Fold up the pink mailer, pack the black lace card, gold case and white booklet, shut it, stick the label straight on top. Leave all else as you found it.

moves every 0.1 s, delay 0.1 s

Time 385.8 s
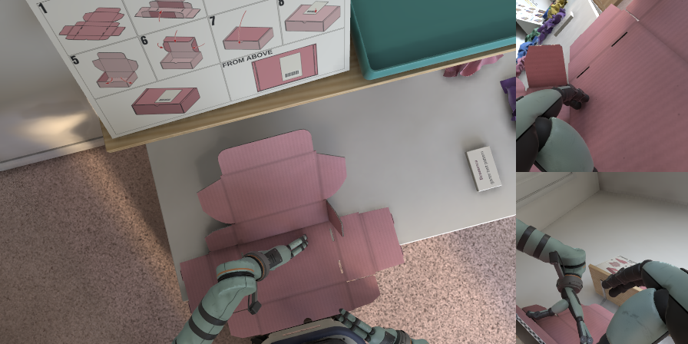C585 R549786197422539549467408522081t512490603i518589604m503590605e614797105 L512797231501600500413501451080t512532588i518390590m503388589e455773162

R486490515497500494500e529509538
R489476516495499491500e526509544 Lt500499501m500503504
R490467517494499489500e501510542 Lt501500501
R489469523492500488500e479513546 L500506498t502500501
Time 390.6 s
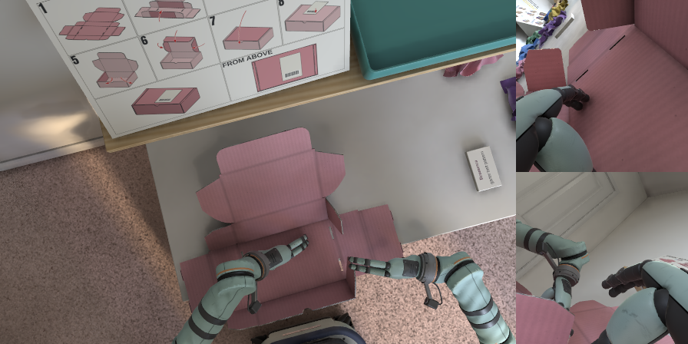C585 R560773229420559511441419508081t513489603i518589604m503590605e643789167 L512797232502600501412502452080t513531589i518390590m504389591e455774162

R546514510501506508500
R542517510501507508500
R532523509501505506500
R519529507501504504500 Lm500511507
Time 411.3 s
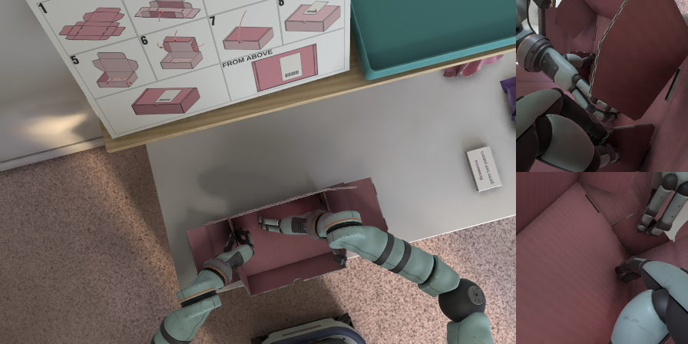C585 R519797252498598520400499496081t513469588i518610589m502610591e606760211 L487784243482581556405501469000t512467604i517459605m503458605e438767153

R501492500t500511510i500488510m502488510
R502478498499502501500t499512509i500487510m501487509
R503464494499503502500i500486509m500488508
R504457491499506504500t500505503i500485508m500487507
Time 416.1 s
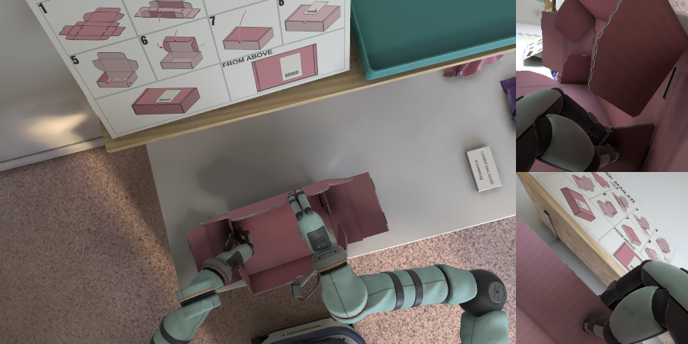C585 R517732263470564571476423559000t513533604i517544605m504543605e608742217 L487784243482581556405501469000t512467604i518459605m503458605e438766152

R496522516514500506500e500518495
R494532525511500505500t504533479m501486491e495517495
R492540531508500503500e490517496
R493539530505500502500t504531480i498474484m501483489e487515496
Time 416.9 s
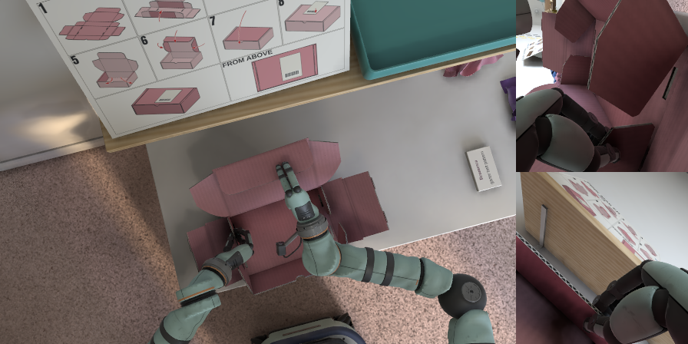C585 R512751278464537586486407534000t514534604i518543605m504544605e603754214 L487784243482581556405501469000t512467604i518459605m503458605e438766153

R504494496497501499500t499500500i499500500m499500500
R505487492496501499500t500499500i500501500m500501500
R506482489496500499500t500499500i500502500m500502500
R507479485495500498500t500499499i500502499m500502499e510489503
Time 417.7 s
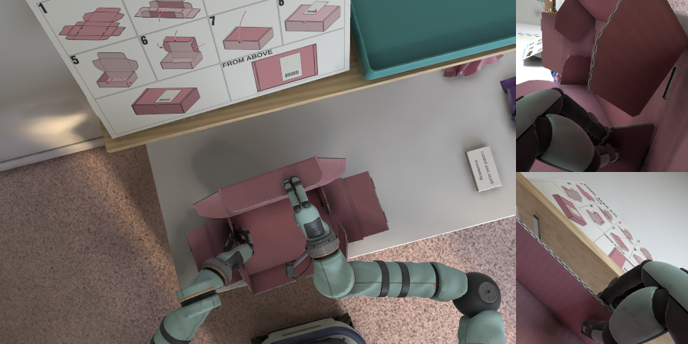C585 R516739268465546582483411543008t514529604i518549604m503550605e609749215 L487784243482581556405501469000t512467604i518459605m503458605e438766152

R507493464491495494500t499491500i500508500m500507500e511494500
R504507463490492493500t500488500i500510500m500511500e512496499
R502519462490490492500t500484500i500514500m500515500e512501498
R500527461490488491500t500488500m500512500e512504497
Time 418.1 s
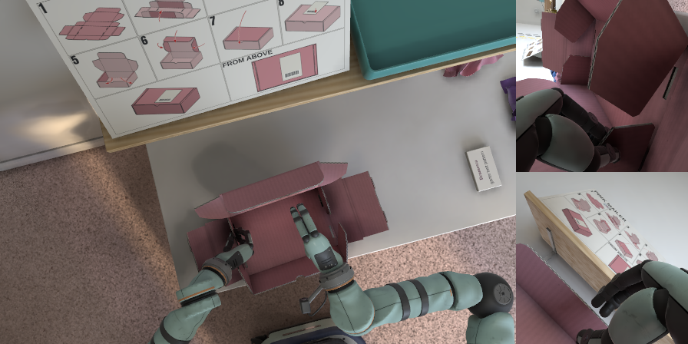C585 R519736252464559572472419552029t513519604i518561605m504560605e614747215 L487784243482581556405501469000t512467604i518459605m503458605e438766152

R500529461490488490500e511503497
R500530462491488490500e510503497
R500531462492487490500e508503497
R501530463492488489500e507503498
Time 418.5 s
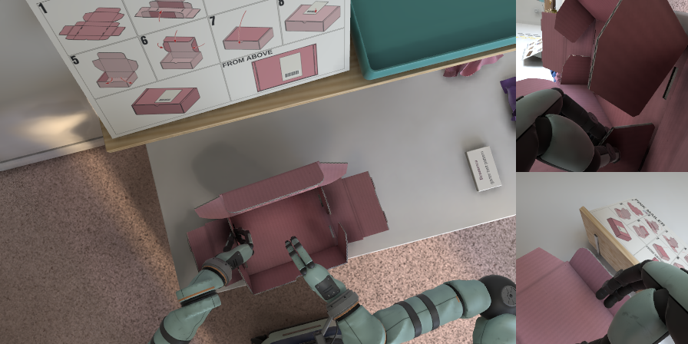C585 R520749234462573557451432555052t513507604i518572605m504572605e619748214 L487784243482581556405501469000t512467604i518459605m503458605e438766152

R501529465493488490500e504503498
R500523472495490492500e503502499
R500515481496494494500
R500507490497497497500
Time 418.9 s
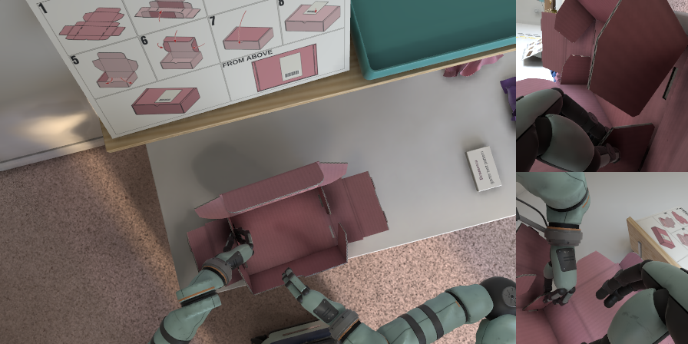C585 R520762219465583544433445550053t513507604i518572605m504572605e621750213 L487784243482581556405501469000t512467604i518459605m503458605e438766152

R500502496
hold
hold
hold
R499499500e498515495
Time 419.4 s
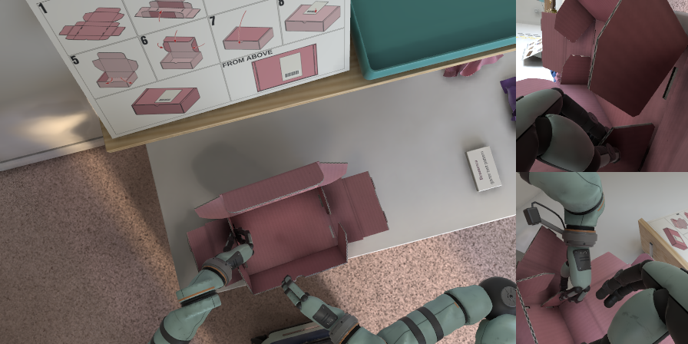C585 R521764216466585541431448550053t513507604i518572605m504572605e621750213 L487784243482581556405501469000t512467604i518459605m503458605e438766152

Re495538486
Re491550478
R500500501501500500500e487552472
Re482551468
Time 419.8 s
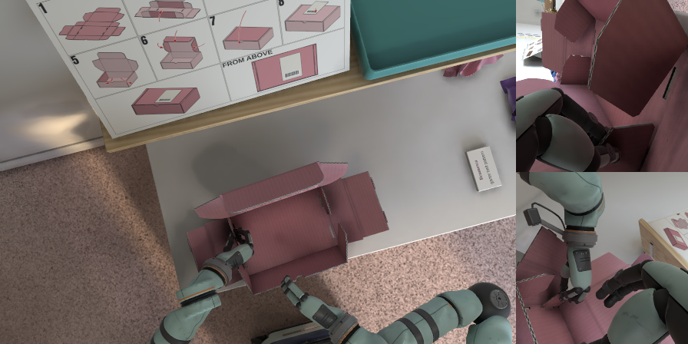C585 R520764216466585540430448550053t513507604i518572605m504572605e618764207 L487784243482581556405501469000t512467604i518459605m503458605e438766152

Re477548465
Re472544461
Re476531468
hold
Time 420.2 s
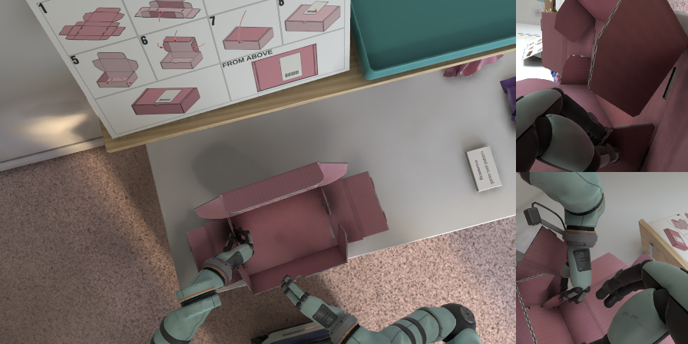C585 R521764216466585541430448549053t513507604i518572605m504572605e609785192 L487784243482581556405501469000t512467604i518459605m503458605e438766152

hold
hold
R501506496499499499500
R502514492499498499500 L499508500498499500500t505468482i497523487m501511494
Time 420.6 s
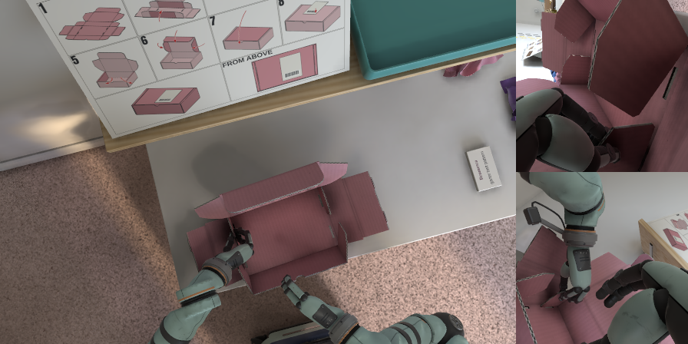C585 R520764216466585541430448549053t513507604i518572605m504572605e606788188 L487784243482581556405501469000t512467604i518459605m503458605e438766153

R504524486499496499500 L499508500498497500500t504474488i498518491m501508496
R505533481499494498500 L499508500497497500500t503478490i498516492m501507496
R505536482499494498500 L499508500497498500500t503481493i498514494m500506497
R503536488498495498500 L499507500498498501500t503483493i498512494
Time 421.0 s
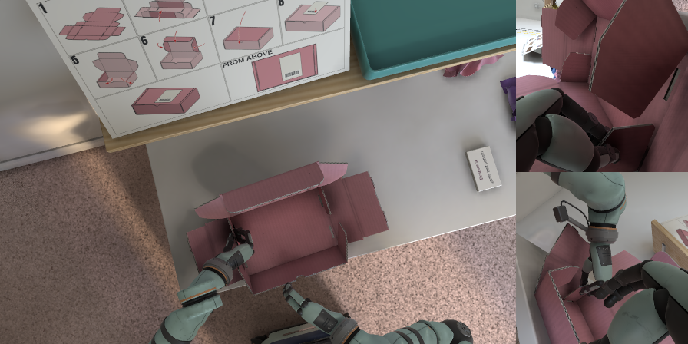C585 R522774210466586538426450546053t513507604i518572605m504572605e614792182 L487784243481582554406501466000t512468604i518458605m504458605e438766153

R499530499499496498500 Lt503484494i498511495m500505498
R496521510 L499508499499500500500t503485495i497510496
R494510516499499500500 L499508499502500501500t502486495i496509496m500504498
R493500519 L499507500505500503500t504486496e504512493
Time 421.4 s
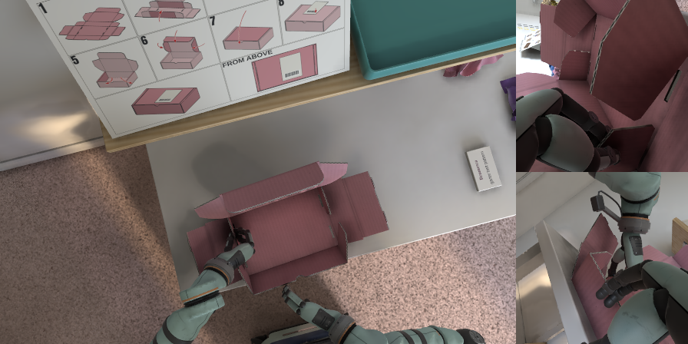C585 R522788209465587535423452542053t513507604i518572605m504572605e621793178 L487784243479582554407500464000t510468604i517458605m504458605e438767153

R494495518 L499507499509500504500t504487496i499509496
R495494515 L499508499512500505500
R496494510 L499508499514500505500m501504498
R498496505 L499508498514500506500
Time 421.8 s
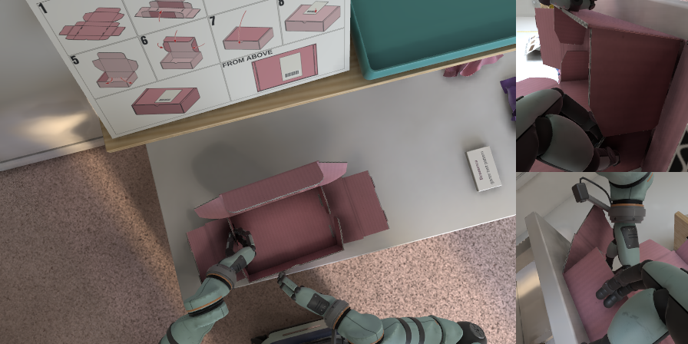C585 R520787216465587534423453542052t513507604i518572605m504571605e619790183 L487785243475572565407500464000t510469604i519459605m503458605e439772149

R499498502m499503500 L499509498513500506500t505487496i498508497
R500499500 L499510499511500505500
R503498498 L499512499508500503500
R508498496500500499500m499503500 L499513500504500502500
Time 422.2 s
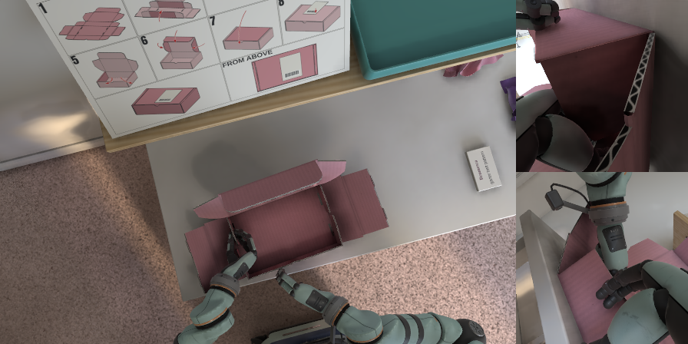C585 R519786217465587534423453542052t513507604i518572605m504571605e619789184 L487786243470555578407500464000t510469604i517458605m504457605e441779142

R518498496499498499500 L499511500
R529497500498497499500m501500500 L499511500t505487496
R539497507497496498500m501499500
R545497512496494497500
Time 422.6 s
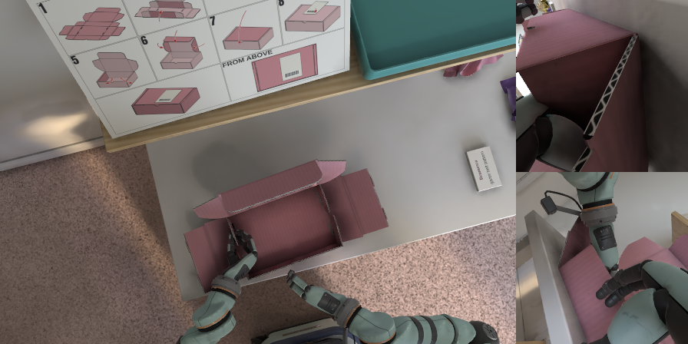C585 R527785216465588532421454541053t513507604i518572605m503573605e628787184 L487787243469551580407500464000t509469604i517458605m504458605e442780140

R548497514496494497500m500499500
R548497515496494498500
R547496516497494498500
R546495517498494497500
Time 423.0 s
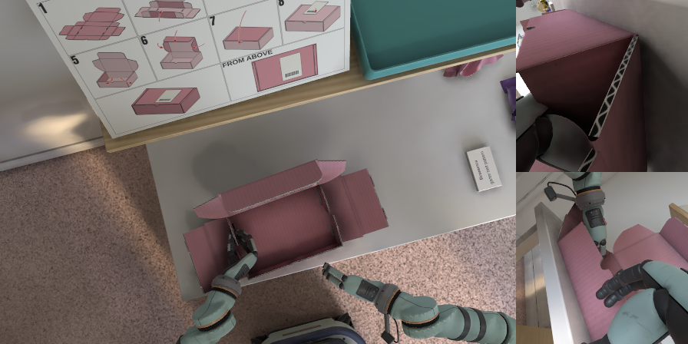C585 R548785222466591524416459536053t513507604i518572605m504572605e651770184 L487787243469552580407500464000t508469604i517459605m504458605e442780140

R545495519499494497500
R543494522500493497500
R543493525501493497500e515464492
R541493527502493497500
